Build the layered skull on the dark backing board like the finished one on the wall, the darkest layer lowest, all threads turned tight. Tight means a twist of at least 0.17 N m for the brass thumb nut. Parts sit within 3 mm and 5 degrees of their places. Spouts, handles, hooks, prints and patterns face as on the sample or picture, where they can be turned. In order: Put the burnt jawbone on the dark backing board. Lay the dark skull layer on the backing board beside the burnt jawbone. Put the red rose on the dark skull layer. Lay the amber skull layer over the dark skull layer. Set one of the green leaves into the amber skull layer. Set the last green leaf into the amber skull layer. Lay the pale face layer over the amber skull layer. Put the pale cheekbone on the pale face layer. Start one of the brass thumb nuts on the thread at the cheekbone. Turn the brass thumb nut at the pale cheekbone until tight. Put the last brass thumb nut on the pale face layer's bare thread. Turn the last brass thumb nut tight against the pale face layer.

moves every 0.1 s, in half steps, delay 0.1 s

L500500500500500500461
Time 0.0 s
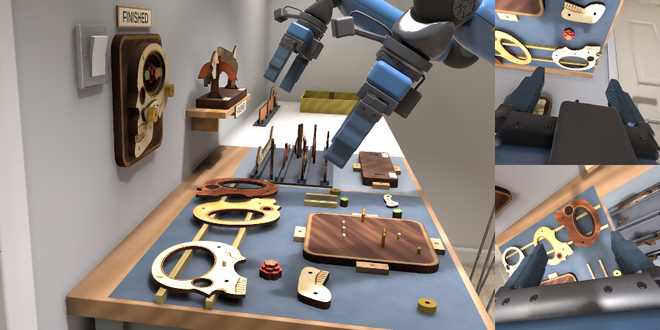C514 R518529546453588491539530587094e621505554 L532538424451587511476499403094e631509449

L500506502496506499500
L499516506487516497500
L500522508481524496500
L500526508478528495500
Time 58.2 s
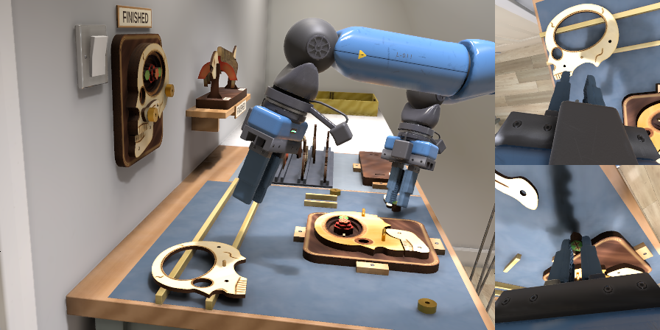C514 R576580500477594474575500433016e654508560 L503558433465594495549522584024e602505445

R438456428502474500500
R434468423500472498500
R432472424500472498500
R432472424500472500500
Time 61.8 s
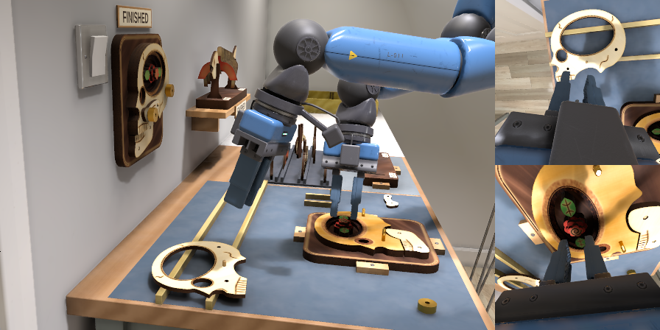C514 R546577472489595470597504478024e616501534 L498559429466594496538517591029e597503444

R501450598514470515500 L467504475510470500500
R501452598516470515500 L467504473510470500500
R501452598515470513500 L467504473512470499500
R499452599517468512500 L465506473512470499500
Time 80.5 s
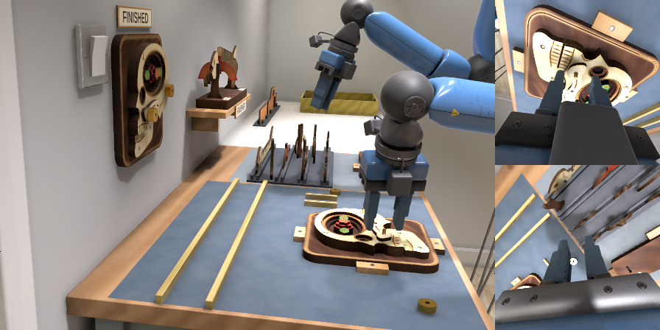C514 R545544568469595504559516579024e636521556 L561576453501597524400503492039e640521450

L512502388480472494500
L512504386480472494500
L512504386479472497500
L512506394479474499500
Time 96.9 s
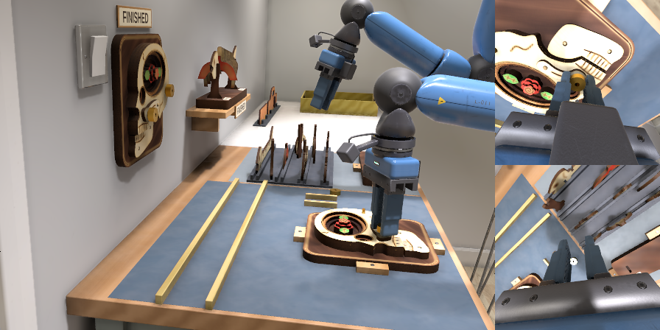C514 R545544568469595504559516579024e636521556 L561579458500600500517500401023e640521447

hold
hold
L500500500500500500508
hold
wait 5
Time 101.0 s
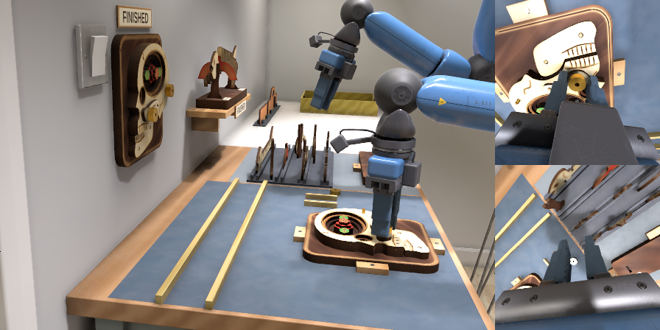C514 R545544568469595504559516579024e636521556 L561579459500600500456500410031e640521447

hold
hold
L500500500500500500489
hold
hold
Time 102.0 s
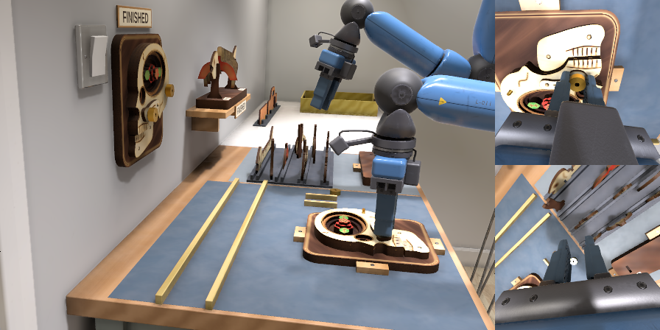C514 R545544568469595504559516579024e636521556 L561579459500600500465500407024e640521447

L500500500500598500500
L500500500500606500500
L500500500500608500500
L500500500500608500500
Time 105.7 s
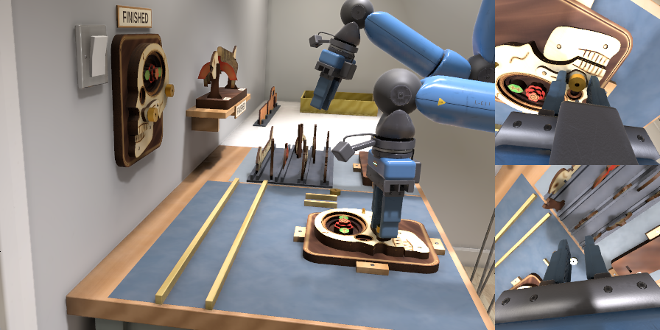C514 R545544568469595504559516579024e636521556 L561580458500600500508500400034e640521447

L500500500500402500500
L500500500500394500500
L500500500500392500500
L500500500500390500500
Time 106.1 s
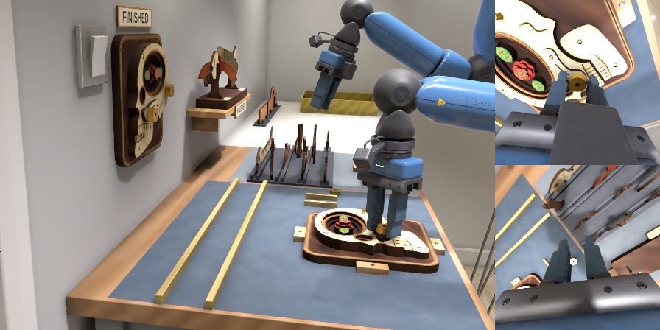C514 R545544568469595504559516579024e636521556 L561580458500600500567500426031e640521447

L502500500500390500500
L502498500500392500500
L500498500500392500500
L500500500500392500500
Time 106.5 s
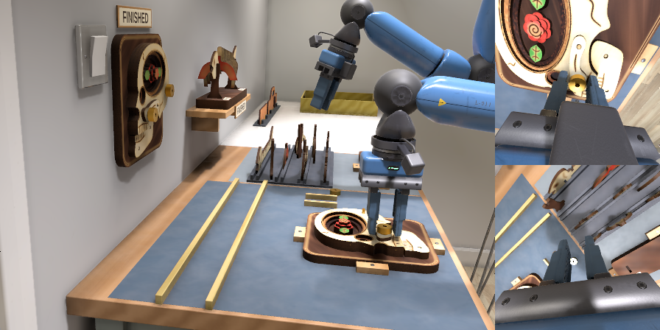C514 R545544568469595504559516579024e636521556 L561580458500600500600500501031e640521447

L500500500500392500500
L500500500500392500500
L500500500500392500500
L500500500502392500500
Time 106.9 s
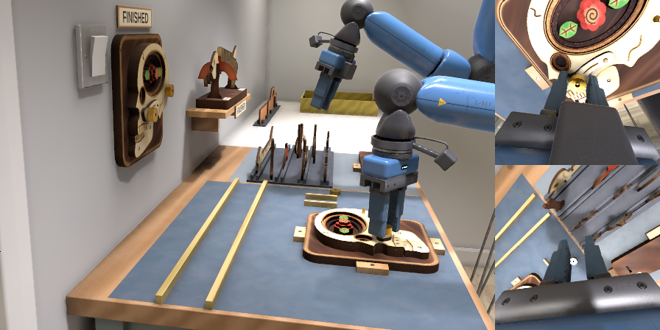C514 R545544568469595504559516579024e636521556 L561580458500600500567500574031e640521447

L500500500502392500500
L500498500500390500500
L500498500500390500500
L500500500500392500500
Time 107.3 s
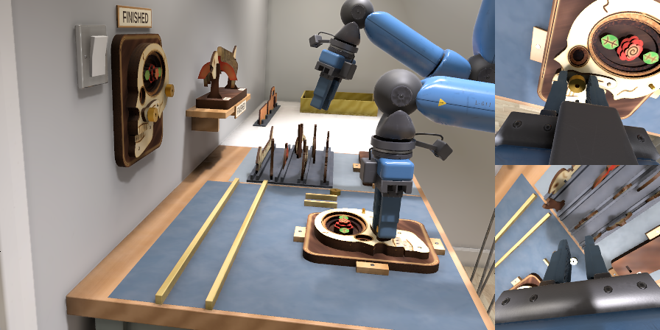C514 R545544568469595504559516579024e636521556 L561580458500600500480500598031e640521447

L502500500500392500500
L500500502500392500500
L500500500502392500500
L500500500502392500500
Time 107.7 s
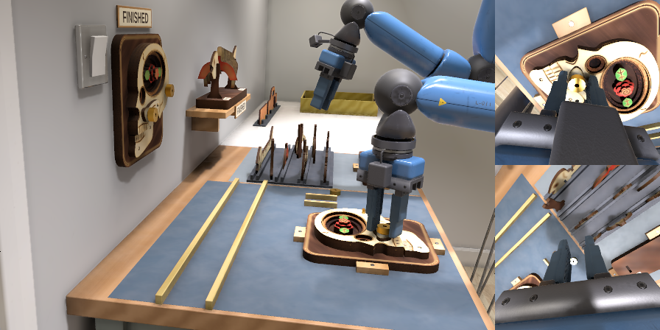C514 R545544568469595504559516579024e636521556 L561580459500600500420500560031e640521447

L500500500500392500500
L500498500500392500500
L500498500500392500500
L502500500500390498500
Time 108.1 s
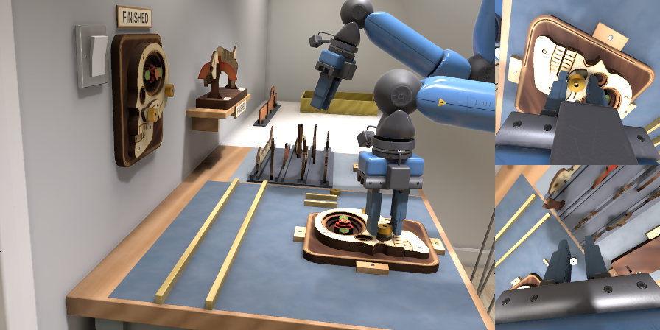C514 R545544568469595504559516579024e636521556 L561580459500600500402500481031e640521447

L500500500500392500500
L500500500500392500500
L502500500500416500500
L500500500500460500500
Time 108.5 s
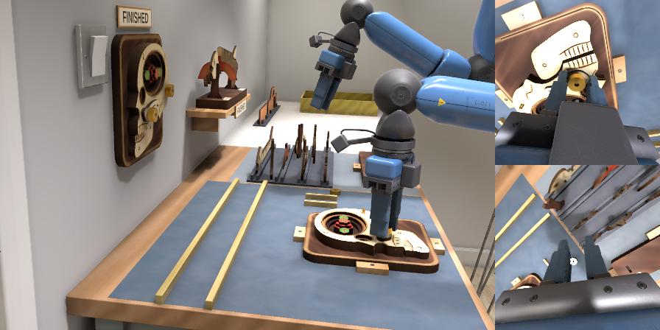C514 R545544568469595504559516579024e636521556 L561580458500600500449500414031e640521447

hold
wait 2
L500498500500500500489
hold
hold
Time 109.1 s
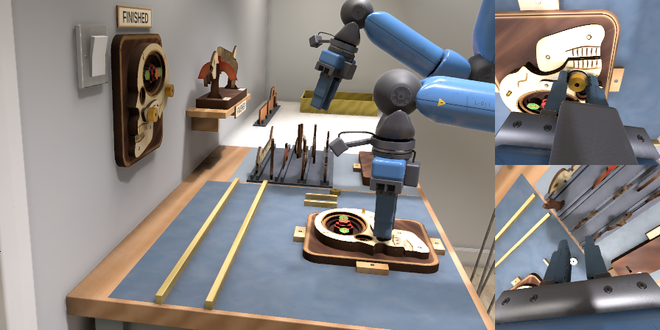C514 R545544568469595504559516579024e636521556 L561580459500600500465500406031e640521447

hold
hold
hold
L500500500500526500497
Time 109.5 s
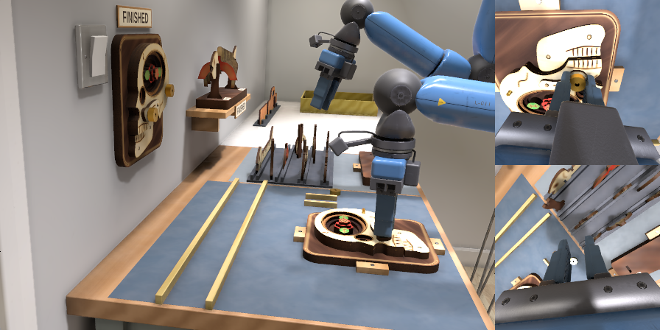C514 R545544568469595504559516579024e636521556 L561580459500600500465500406023e640521447

L500500500500570500500
L500500500500598500500
L500500500500606500500
L500500500500608500500
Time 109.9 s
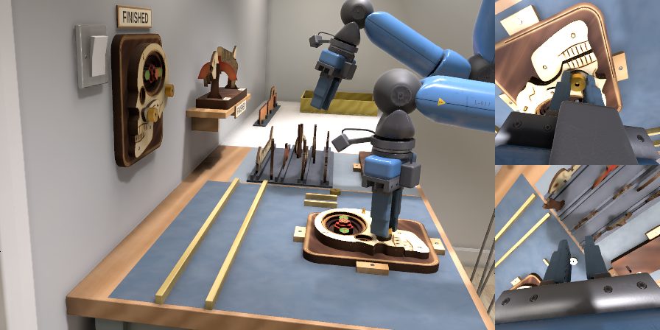C514 R545544568469595504559516579024e636521556 L561580459500600500427500431023e640521447

L500500498500608502500
L500500498500608502500
L500500498500610500500
L500500498500610500500
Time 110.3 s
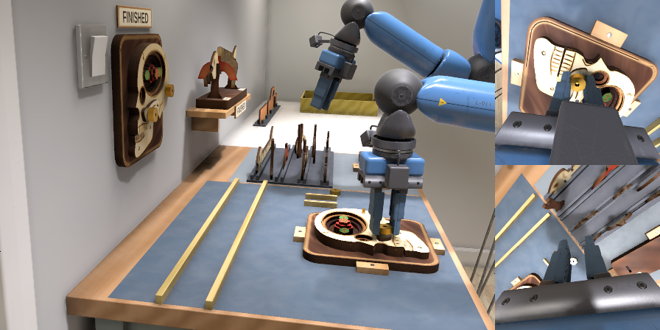C514 R545544568469595504559516579024e636521556 L561580459500600500400500508023e640521447

L498500499500608500500
L498500499500608500500
L498500499500608502500
L498500499500608502500
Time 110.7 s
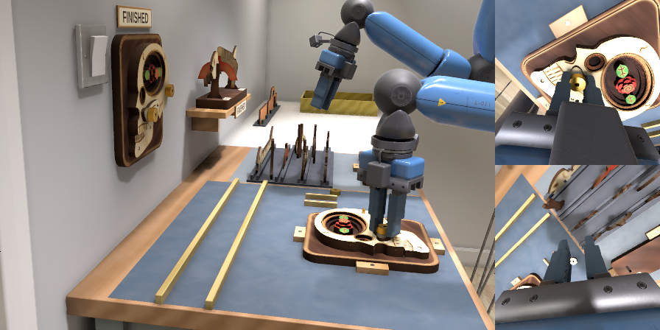C514 R545544568469595504559516579024e636521556 L561580459501600500448500585023e640521447

L498500499500608502500
L498500500500608502500
L498500500500610502500
L498500500500608502500
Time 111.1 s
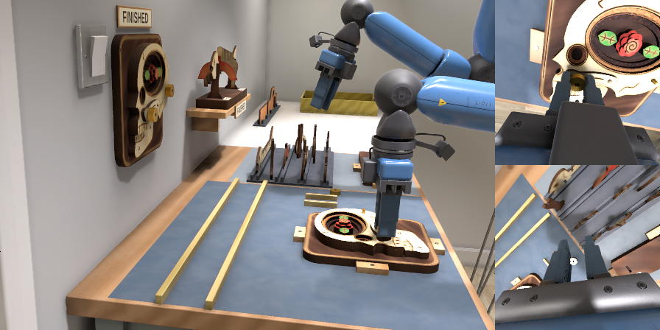C514 R545544568469595504559516579024e636521556 L561580458500600500517500598023e640521447

L498500500500608500500
L498500500500608500500
L498500500500608502500
L498500500500608502500
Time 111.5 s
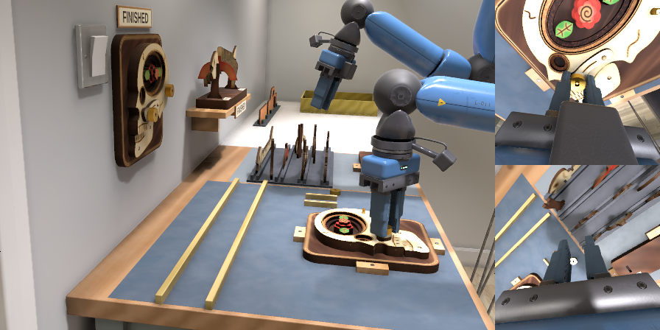C514 R545544568469595504559516579024e636521556 L561580458501600500585499553023e640521447

L498500500500610502500
L499502502500610500500
L499502502500608500500
L500502502500608502500
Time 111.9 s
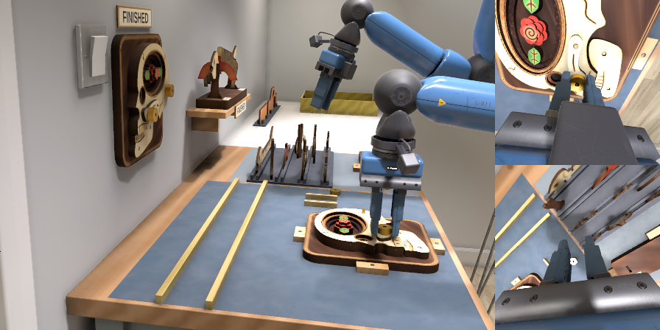C514 R545544568469595504559516579024e636521556 L561580458501600500593499463023e640521447

L500502502500608502500
L500502502500608500500
L500502500500608500500
L500502500500584500500
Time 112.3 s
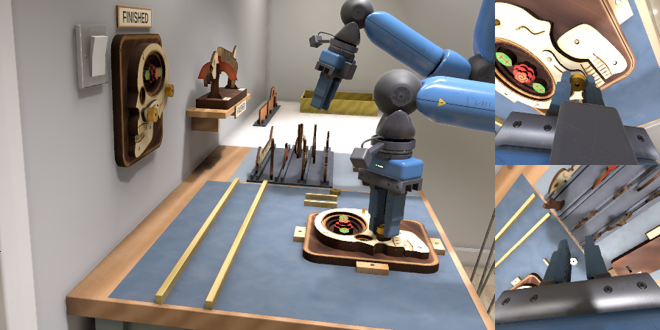C514 R545544568469595504559516579024e636521556 L561580458500600500545500411023e640521447

L500500500500540500500
hold
hold
L500500500500500500509
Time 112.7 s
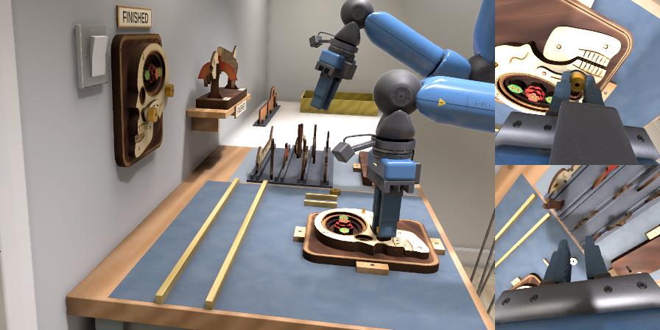C514 R545544568469595504559516579024e636521556 L561580458500600500507500400023e640521447

hold
hold
hold
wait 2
L500500500500492500500
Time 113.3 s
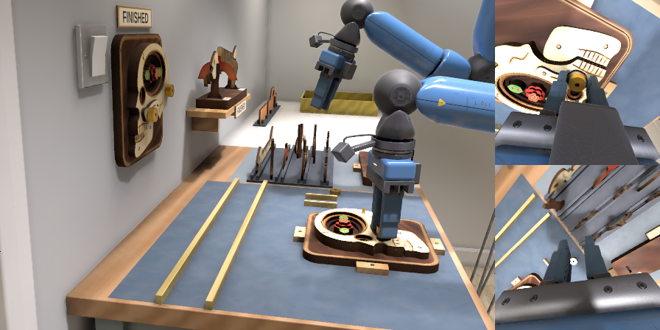C514 R545544568469595504559516579024e636521556 L561580458500600500508500400032e640521447

L500500500502454500500
L500500500502414500500
L502500500500396500500
L502500500500392500500
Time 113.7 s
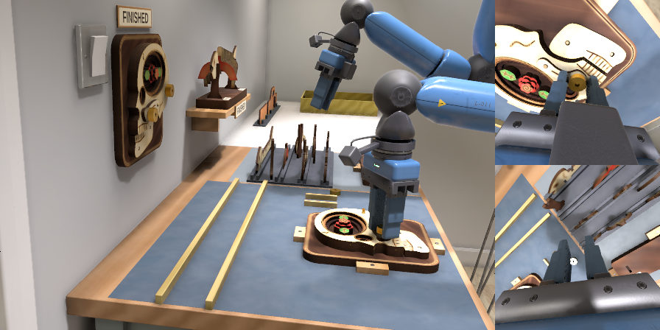C514 R545544568469595504559516579024e636521556 L561580458500600501550501413032e640521447

L500500500500392500500
L500500500500392498500
L500498502500392498500
L500498500500392500500
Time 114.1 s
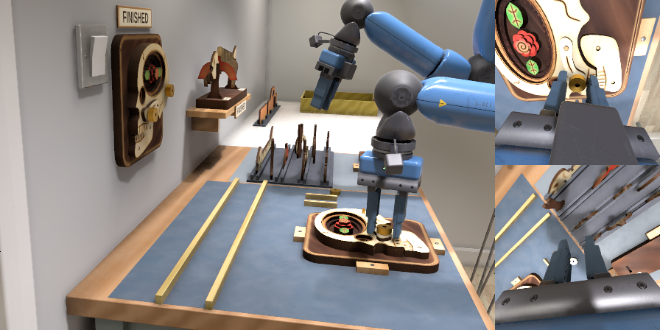C514 R545544568469595504559516579024e636521556 L561580458500600500595500469032e640521447

L500500500500394500500
L500500500500394500500
L500500500500392500500
L500500500500392500500
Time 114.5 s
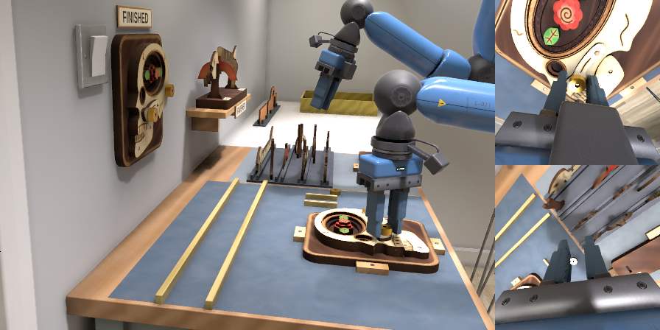C514 R545544568469595504559516579024e636521556 L561580459500600500588500548032e640521447

L500500500500392500500
L500500500500392500500
L500500500502394500500
L500498500502394500500
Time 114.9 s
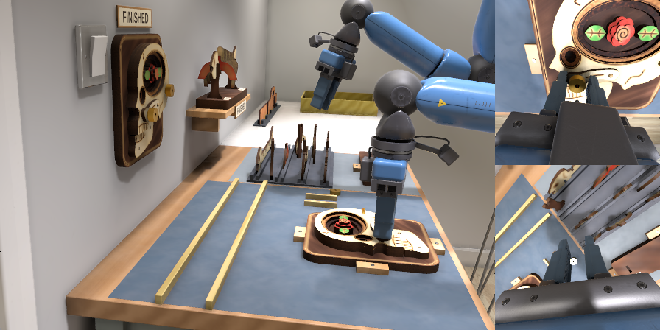C514 R545544568469595504559516579024e636521556 L561580458500600500523500597032e640521447

L500498500500392500500
L500500500500398500500
L502500500500438500500
L502500500500480500500
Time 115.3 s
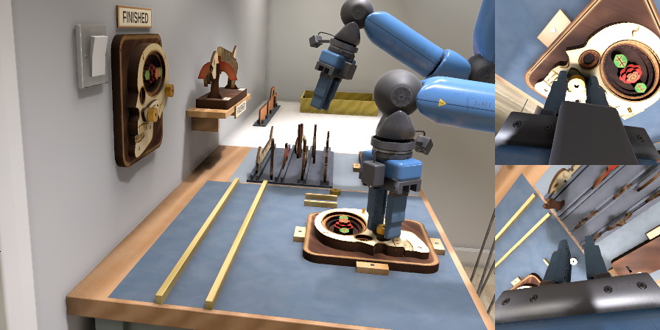C514 R545544568469595504559516579024e636521556 L561580458500600500442500581032e640521447

hold
hold
L500500500500500500493
hold
hold
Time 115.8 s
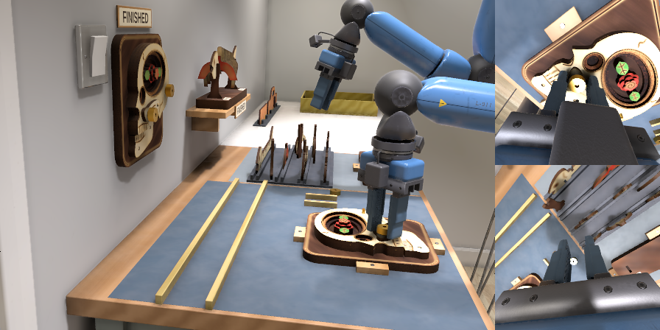C514 R545544568469595504559516579024e636521556 L561580458500600500439500579031e640521447

L500498500500500500493
hold
hold
L500498500500522500500
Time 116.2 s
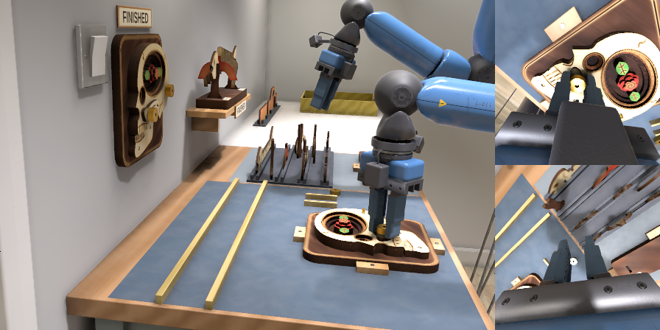C514 R545544568469595504559516579024e636521556 L561580458500600500439500579023e640521447

L500498500500562500493
L500498500500588500504
L500498500500596500500
L500498500500596500500
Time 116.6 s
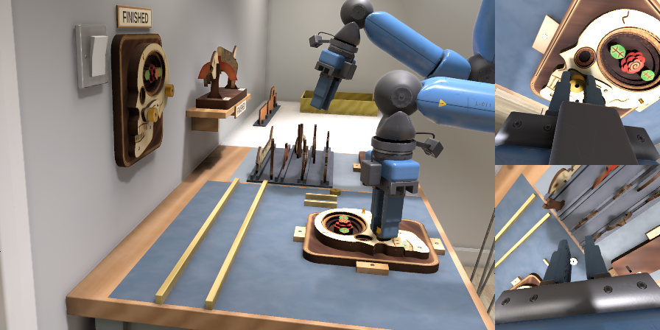C514 R545544568469595504559516579024e636521556 L561580458500600500484500599023e640521447

L500498500500596500500
L500498500500596500500
L500498500500596500500
L500498500500596500500
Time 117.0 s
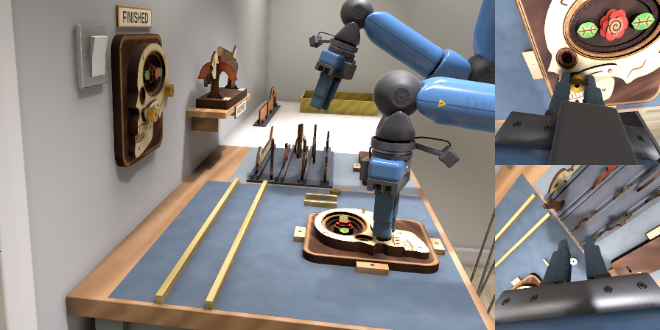C514 R545544568469595504559516579024e636521556 L561580459500600500554500584023e640521447

L500498500500598500500
L500498500500598500500
L500498500500596500500
L500498500500598502500
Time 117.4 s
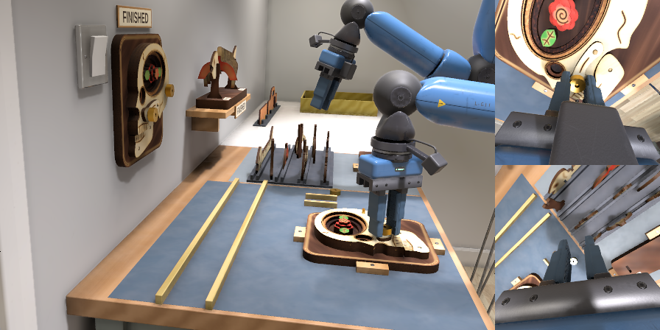C514 R545544568469595504559516579024e636521556 L561580459500600500597500526024e640521447

L500498500500600502500
L500498498500598500500
L500500500500596500500
L498500500500576500500
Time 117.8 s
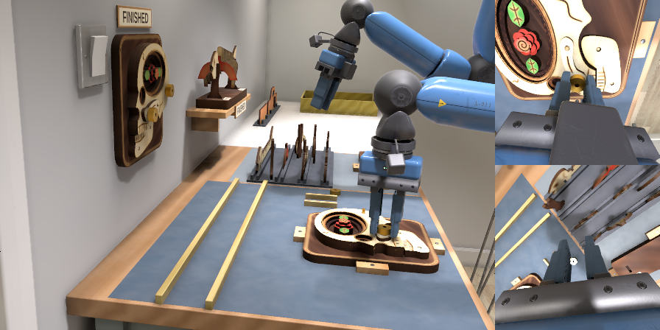C514 R545544568469595504559516579024e636521556 L561580458500600500589500454023e640521447

L500500500500538500500
hold
hold
L500500500500502500510
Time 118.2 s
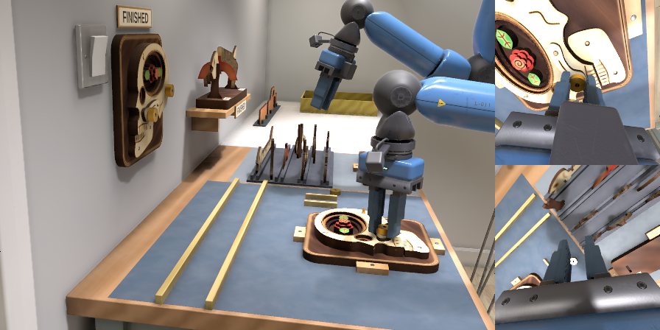C514 R545544568469595504559516579024e636521556 L561580458500600500574500433024e640521447

L500500500500502500507
hold
hold
hold
hold
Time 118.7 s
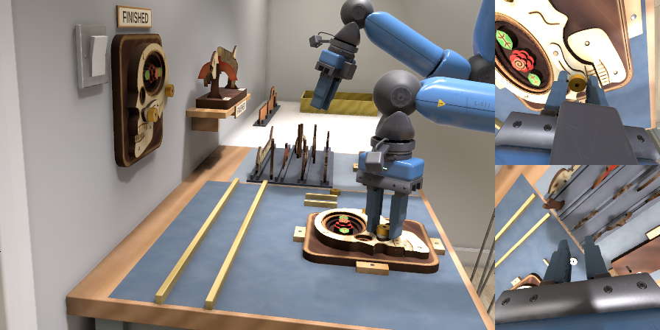C514 R545544568469595504559516579024e636521556 L561580458500600500574500433031e640521447

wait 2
R509484494502498500515 L498478492499500504500
R519476483 L495456481498500511500
R528498462506494499500 L487448454499500521500
R535528440510490500500 L480446427497498530500
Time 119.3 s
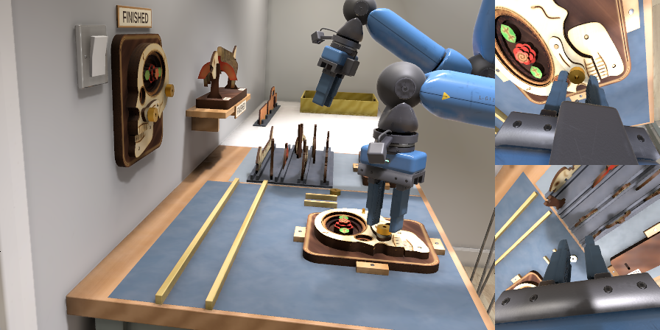C514 R547541566469595504559515579031e636521556 L560575456497600500574502433031e642521447

R535550430510488500500 L481444410495498530500
R529560433510488500500 L480446406493498524500
R526566436510488500500 L480454408491498514500
R523570439510490498500 L483462418491498504500
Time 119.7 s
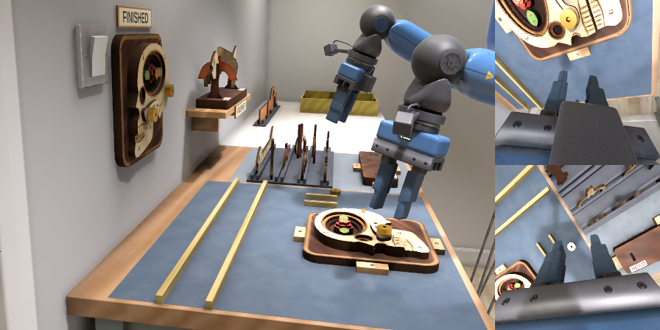C514 R555552550469594510551507586039e649521555 L556562436475597496573516433031e647520452

R514576447510490498500 L484480440494498501500
R508580457508492498500 L487500462496498501500
R500578473504494499500 L493504481
R493570487502496500500
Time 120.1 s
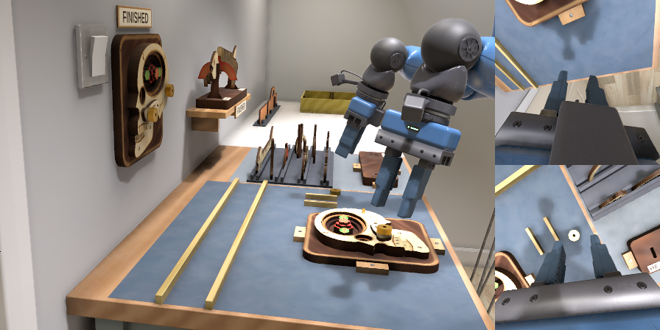C514 R558568540470594515546501589039e651521556 L553559425474596493573515434031e642520453

R491550496
R492532502
R495516503
hold
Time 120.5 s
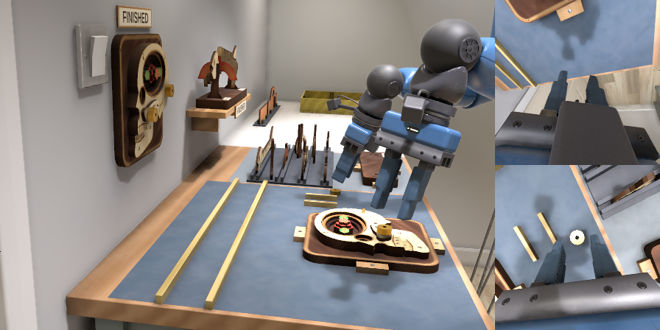C514 R556580539470594515544500590039e649521556 L553559424474596492573515434031e642520453

hold
hold
hold
R497512503500498500500
R493524504
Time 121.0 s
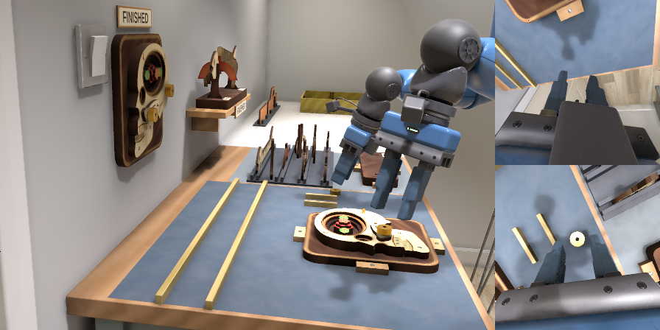C514 R555581539470594515544500590039e649521556 L553559424474596492573515434031e642520453

R491528504500498500500
R491528504500498500500
R492522502 L500500500
R494514501
